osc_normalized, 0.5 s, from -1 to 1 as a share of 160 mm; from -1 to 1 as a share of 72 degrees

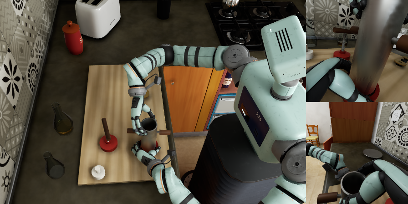R 465 -50 1088, -46 45 -77, 71 71 -1, 50, tips 12 7 105, 17 69 105, 2 71 105. L 467 -49 948, -35 -76 -54, -91 42 0, 73, tips 14 5 105, 18 -79 105, 4 -80 105. Base. Camera 595 449 1868, -17 -60 -78, -97 22 4

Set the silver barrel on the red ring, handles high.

[0.002, 0.002, -0.036, -0.005, -0.004, -0.179, 0.11, 0.000, 0.000, 0.000, 0.000, 0.000, 0.000, 0.000, 0.000, 0.000, -0.002, 0.001, 0.000, 0.000, 0.000, 0.000, -0.43, 0.000, 0.000, 0.000, 0.000, 0.000, 0.000, 0.000, 0.000, 0.000, 0.000, 0.000, 0.000]
